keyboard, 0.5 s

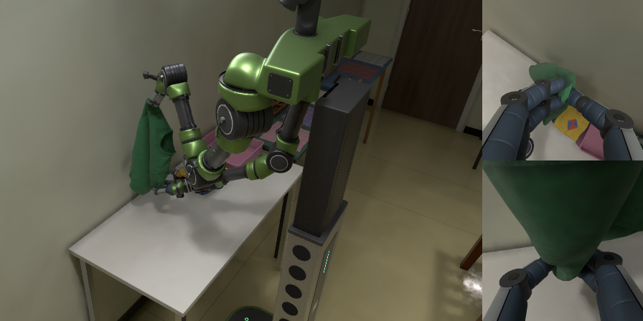R -276 1187 1526, -83 41 39, 47 11 88, 0, tips 0 -5 146, 12 5 148, -12 5 147. L -281 780 1545, -46 85 27, 3 -28 96, 0, tips 0 10 145, 12 -4 147, -12 -4 146. Base. Camera 1328, 4 55 83, 100 -8 0

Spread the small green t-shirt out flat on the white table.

R> d1 w1
